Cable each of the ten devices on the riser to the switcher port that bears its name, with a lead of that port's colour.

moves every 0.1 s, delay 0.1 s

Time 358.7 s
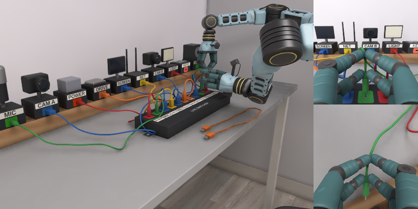C519 R561575602499599486406494465000t518502629i519513631m481510629r481492629e638513608 L544567526421490561561502579000t519506630i519491630m481491630r481508629e577524434

L499507500
L501507499
L502507498
hold
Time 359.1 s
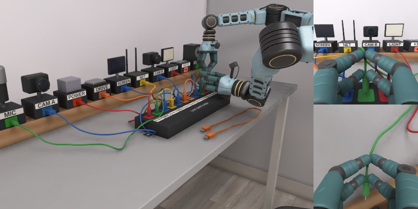C519 R561575602499599486406494465000t518502629i519513631m481510629r481492629e638513608 L544569526421489561561502579000t519506630i519491630m481491630r481508629e577526435

L501504499
hold
hold
hold
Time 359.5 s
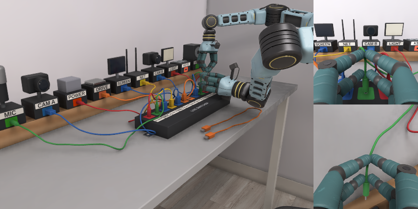C519 R561575602499599486406494465000t518502629i519513631m481510629r481492629e638513608 L544570526421489561561502579000t519506630i519491630m481491630r481508629e577526435

L501506499
L501509499
L500511499
L500512499
L501512498e501512497
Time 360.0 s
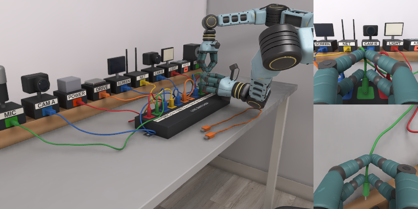C519 R561575602499599486406494465000t518502629i519513631m481510629r481492629e638513608 L544570526421488561561502579000t519506630i519491630m481491630r481508630e577527435

L502512497e501513493
L501511497
L499508498
hold
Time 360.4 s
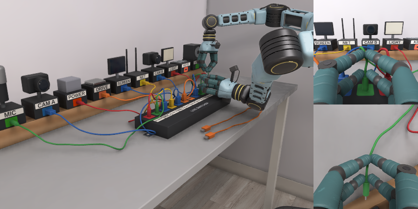C519 R561575602499599486406494465000t518502629i519513631m481510629r481492629e638513608 L544572526421488561561502579000t519506630i519491630m481491630r481508629e577530434

hold
hold
R504500506501496500500 L500503499t500515501i500488502m500489502r500513502
R510500513501490500500 L500500498t500518501i500486502m500487502r500515502
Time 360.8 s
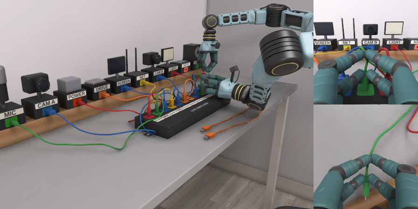C519 R561575603499599486407494465000t518502629i519513631m481510629r481492629e638513608 L544572526421489561561502579001t519508630i519491630m481490630r481509630e577530434

R515501521503479499500 Lm500486502r500516502
R519500524504470499500 L502495499t500504500i500495500m500493500r500507500
R519499526504463498500 L505495496t500498500i500500499m500493501r500499500
R517499526504462498500 L507498493t500496500
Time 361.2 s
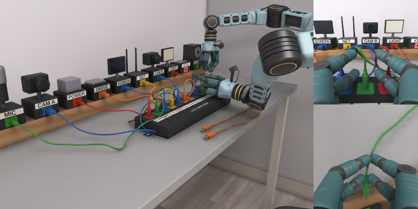C519 R565576609502599489416496445000t518502629i519513631m481510629r481492629e640514609 L544572526421490561561502579027t519522631i519479631m481481631r481523631e577530433

R512500525503468497500 L511500489
R507500522502477498500 L516501487i500501500m500498500
R504500515 L521498484m500501500
L523494481500500499500m500503500
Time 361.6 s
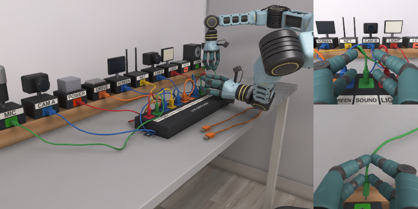C519 R569576617507599493439499421000t518502629i519513631m481510629r481492629e641515610 L548572523421490561561502579022t519519631i519481631m481477632r481519631e577530432

R501499502501498500500 L518485479497500495500m500504500
L512477477492500489500
R501499499 L506469476483499478500
L504464475475499468500
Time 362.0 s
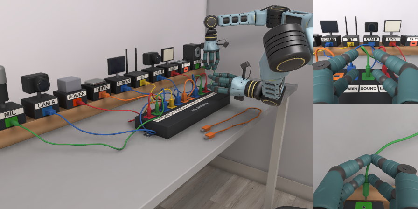C519 R569576618508600494441500419000t518502629i519513631m481510629r481492629e641515609 L553568517421498561561502579022t519519631i519481631m481480631r481519631e577526425

L504463475471500461500e526412459
L507463476470501459500e539400473
Re497497498 L509465479475501464500e549397491
L509467482482500472500e560397511
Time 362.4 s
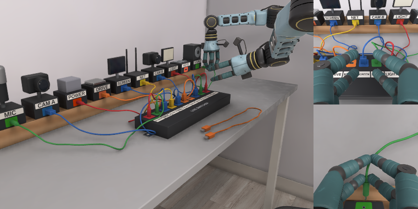C519 R569576618508600494441500419000t518502629i519513631m481510629r481492629e641515609 L553559509429547553561503579022t519519631i519481631m481481631r481519631e583501413

L505474487490499482500e553421518
L501482491e537451516
hold
hold
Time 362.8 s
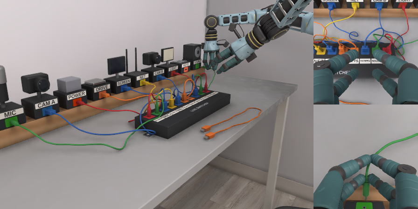C519 R569576618508600494441500419000t518502629i519513631m481510629r481492629e640514609 L555552505440565546561500579022t519519631i519481631m481481631r481519631e599475415

hold
hold
R499496502
R497494505
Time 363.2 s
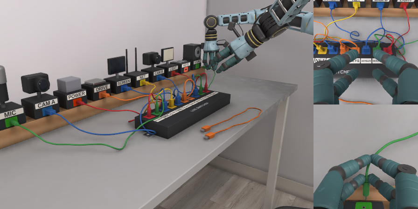C519 R569576618508600494441500419000t518502629i519513631m481510629r481492629e640514609 L555551505441566546561500579022t519519631i519481631m481481631r481519631e601473416

R495495507 L501500499
R493497507
R493501506
R493504506
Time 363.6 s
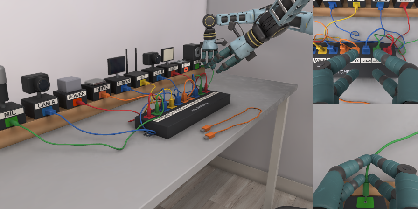C519 R567575621508600494441500419000t518502629i519513631m481510629r481492629e637514608 L555551505440566546561500579022t519519631i519481631m481481631r481519631e601473416

R494504505
R494502504
R495499503
R495498502
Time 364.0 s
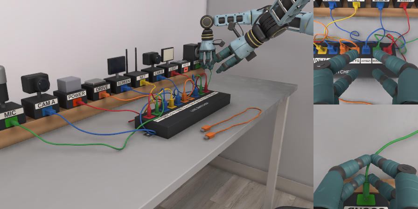C519 R565576623508599494441500419000t518502629i519513631m481510629r481492629e635515606 L555551505440566546561500579022t519519631i519481631m481481631r481519631e601473416

hold
hold
hold
hold
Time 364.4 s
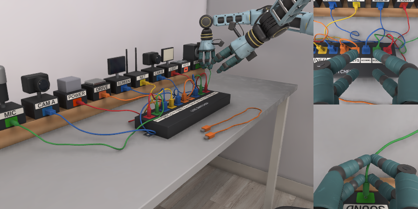C519 R564576623508599494441500419000t518502629i519513631m481510629r481492629e633515605 L555551504440566546561500579022t519519631i519481631m481481631r481519631e601473416

R496499503
R495499504
R494499505
R493499505
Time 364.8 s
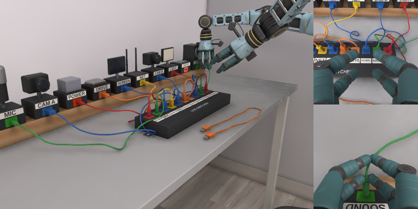C519 R564576623508599494441500419000t518502629i519513631m481510629r481492629e632515605 L555551504440566546561500579022t519519631i519481631m481481631r481519631e601473416

R493499506
R492499506
hold
hold
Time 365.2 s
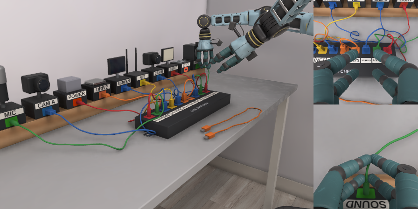C519 R563576624509599493441500419000t518502629i519513631m481510629r481492629e629516603 L555551504440566546561500579022t519519631i519481631m481481631r481519631e601473417

R496499503
hold
hold
R499499501t500481502i500506501m500510502r500488503 L499496501504493494500t500504500i500496500m500497500r500503500
R501499499t500479502m500512502r500486503 L499492501509486487500
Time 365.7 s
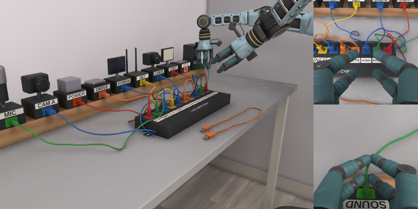C519 R563576624509599494441500419000t518501629i519513631m481510630r481492629e629516602 L555551504440566546561500579022t519519631i519481631m481481631r481519631e601473417

R502499499i500506500m500513502r500485502 L499488501516475479500i500497500
R504498498i500503500m500507501r500493501 L501486500521467472500
R504493498m500501500r500499500 L502485498524460469500
R502489498m500498500r500502500 L501486498525456467500e491510494
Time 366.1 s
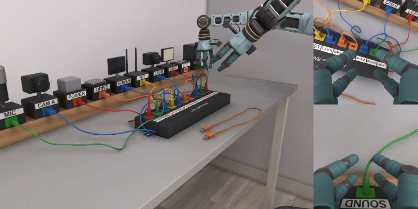C519 R562576625508600494441500419021t518481631i519519631m481521631r481478632e631515604 L554548505444572542535475590029t519523631i519477631m481478631r481522631e601473416

R500484499r500503499 L498488499524454467500e487514496
R499479499 L497489500523453467500e488512500
R500469499 L497489500521452468500e492507504
R501461498500499500500 L497489499520450470500e495502509
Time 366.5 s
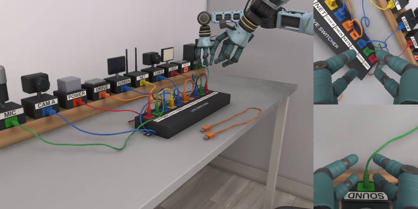C519 R562570625508600494441500419022t518481631i519519631m481519631r481481631e631513604 L554544505454581535468448579029t519523631i519477631m481478631r481522631e598476414

R502460498500498500500 L496489499519449471500e496500512
R501463498500496500500 L495489499517449472500e497498513
R500462495500492501500 L494489499515452475500
R499459490500486502500 L491488498511458479500
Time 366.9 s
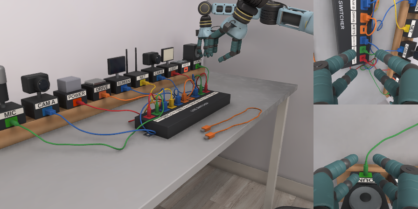C519 R562558624507600494444499417022t518481631i519519631m481519631r481481631e631509602 L552541504463588528420454538029t519523631i519477631m481478631r481522631e597476418

R497458480500481502500 L482482497508470486500
R496460471500477503500 L474476495504483492500
R494466462500476503500e499483494 L476479495502492497500
R492472456500476503500 L484487496
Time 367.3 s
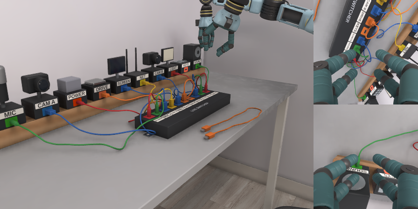C519 R561546617505600496464498407022t518481631i519519631m481519631r481481631e631504601 L546535504467591525408464512029t519523631i519477631m481478631r481522631e596477420

R491477453500479502500
R491481450500483502500
R490484449500489501500
R490486449
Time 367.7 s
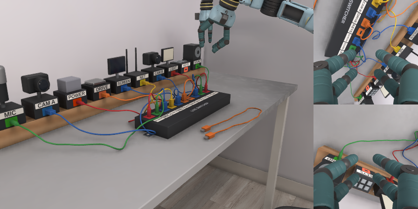C519 R558540605504600497482498402022t518481631i519519631m481519631r481481631e631501600 L544534503467591525407464511029t519523631i519477631m481478631r481522631e596477421

R490486449
R490487450e486490482
R491488453 Le501498502
R493489460
